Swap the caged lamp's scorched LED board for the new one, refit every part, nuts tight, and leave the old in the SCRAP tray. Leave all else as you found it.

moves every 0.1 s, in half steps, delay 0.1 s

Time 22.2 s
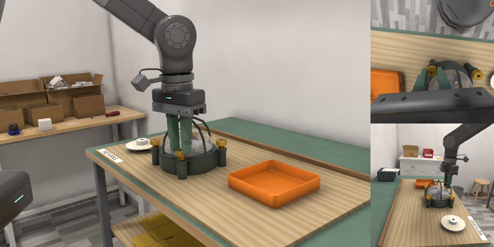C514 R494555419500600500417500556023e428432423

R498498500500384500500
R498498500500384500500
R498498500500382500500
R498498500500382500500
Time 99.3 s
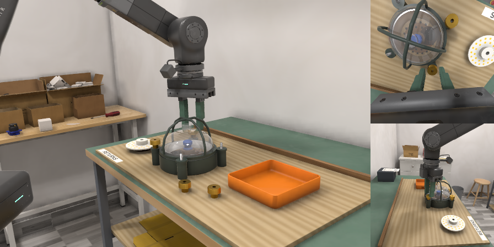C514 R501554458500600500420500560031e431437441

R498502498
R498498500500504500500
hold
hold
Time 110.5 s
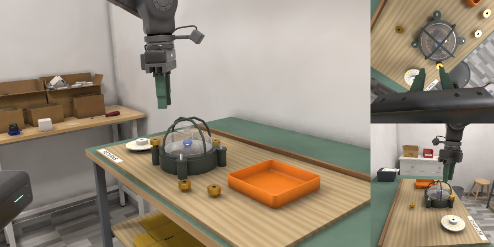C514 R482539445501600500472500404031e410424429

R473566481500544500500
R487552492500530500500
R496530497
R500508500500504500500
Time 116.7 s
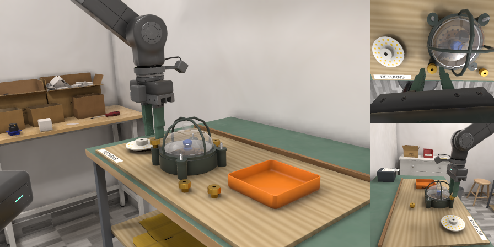C514 R478553442500600500547500412031e416427432

R498508500502610500500
R500512498502610500500
R500514498500604500469
R498510500500564500500
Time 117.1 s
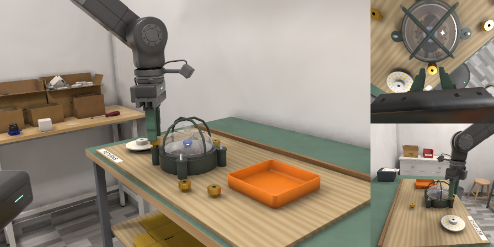C514 R479554442500600500477500403031e417427432

R498504500500522500500
R498500500
R498500500500492500500
R498500500500454500500
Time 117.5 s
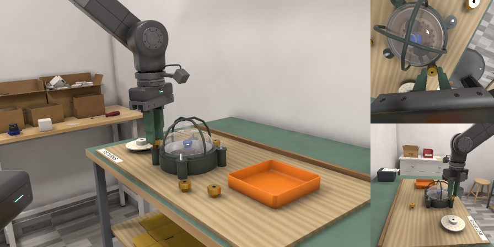C514 R479556442500600500450500414023e418428433

R498500500500412500500
R498500500500392500500
R498500500500390500500
R498500500500390500500
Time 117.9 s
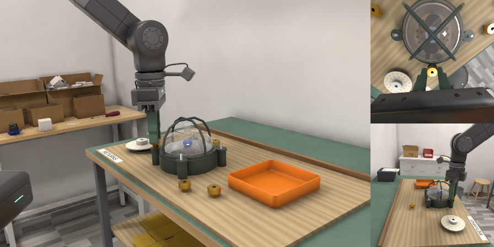C514 R479556442500600500513500401023e418428433

R498500500500390500500
R498500500500390500500
R498500500500390500500
R498500500500388500500
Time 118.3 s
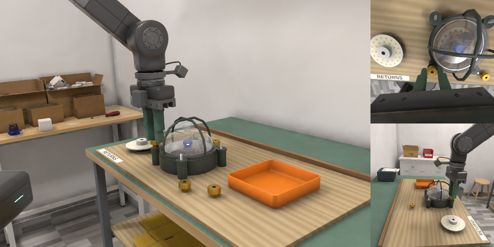C514 R479556442500600500582500442023e418428433

R498500498500388500500
R498500498500390500500
R498500498500390500500
R498500498500390500500
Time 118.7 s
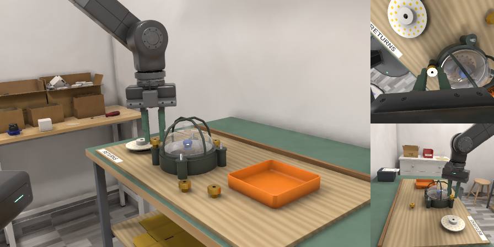C514 R479556442500600500598500522023e418428433

R498500498500390500500
R498500498500388500500
R498500500500388500500
R498500500500390500500
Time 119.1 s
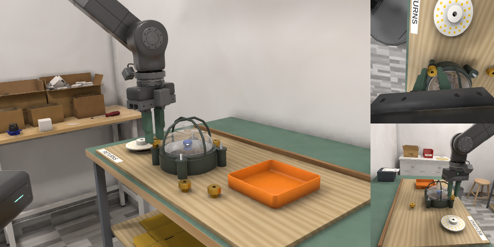C514 R478556442500600500558500582023e418428433

R498500500500398500510
R498500500500436500508
hold
R498500500500496500500
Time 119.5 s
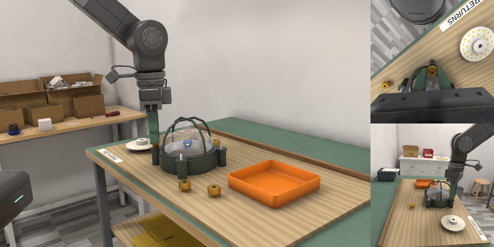C514 R478556442500600500492500600033e418428433

hold
R500498498
hold
hold
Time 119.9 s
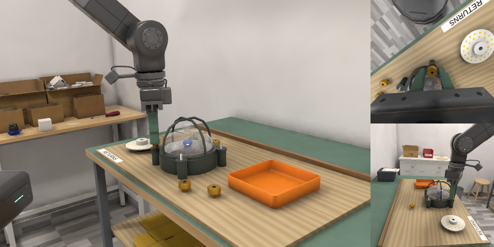C514 R479556442500600500491500600031e418428433

hold
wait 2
R498490500500548500500
R498484500500594500500
R498484500500608498500
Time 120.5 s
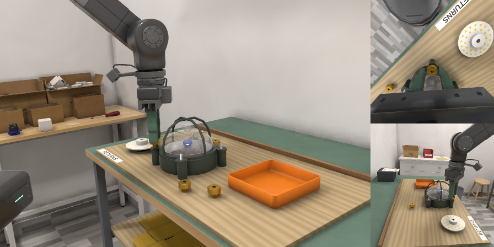C514 R479554442500600500525500597031e417427432

R498490500500610498500
R498494498500610500500
R498496498502610500500
R498498500502610500500
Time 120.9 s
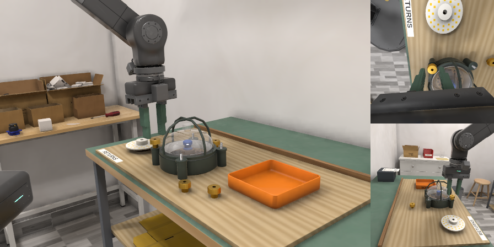C514 R479553442500600500583500556031e416427432

R498498500500610500500
R498500500500610500500
R498500500500610500500
R498498498500610500500
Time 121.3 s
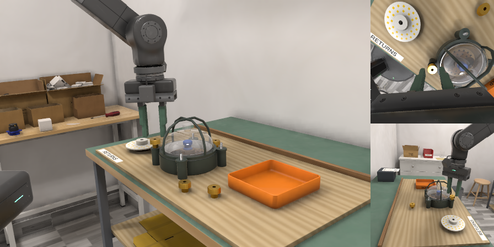C514 R478553442500600500594500466031e416427432

R498498498500610500500
R498498500502610500500
R498500500502610500500
R498504498500610500500
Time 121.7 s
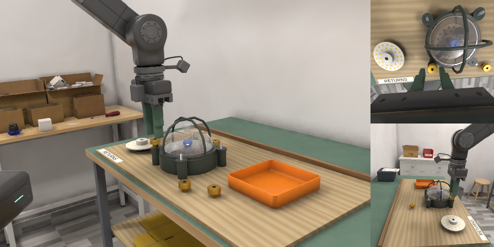C514 R478553442500600500547500412031e416426432

R498508498500610500500
R498512500500610500500
R498514500500604500469
R500508500500564500500
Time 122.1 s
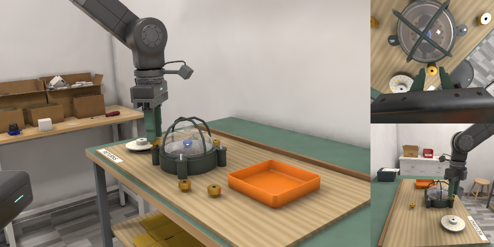C514 R478555442500600500459500409031e417428433

R498502500502522500500
hold
hold
hold
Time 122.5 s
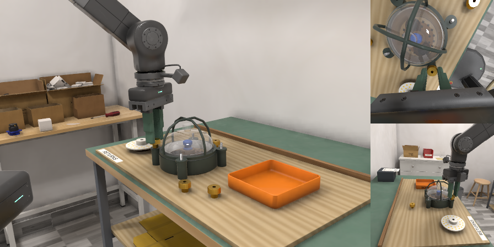C514 R478556442500600500450500413023e418428433

R498498498500492500500
R498498498500454500500
R498498498500412498500
R498498498500394498500
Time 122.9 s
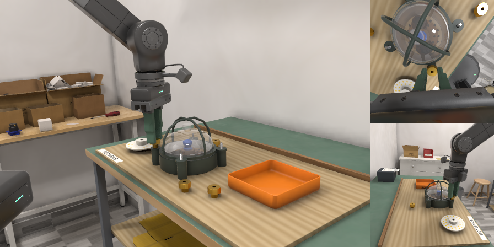C514 R478556442500600500482500402023e418428433

R498498500500390500500
R498498500500390500500
R498498500500390500500
R498498500500390500500
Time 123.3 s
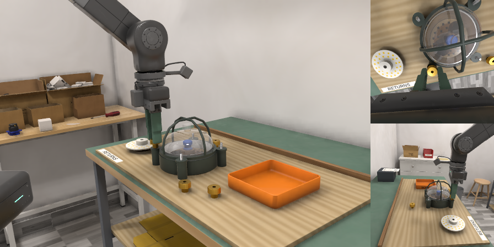C514 R478556442500600500560500420023e418428433

R498498500500390498500
R498498500500388498500
R498498500500388500500
R498498500498390500500
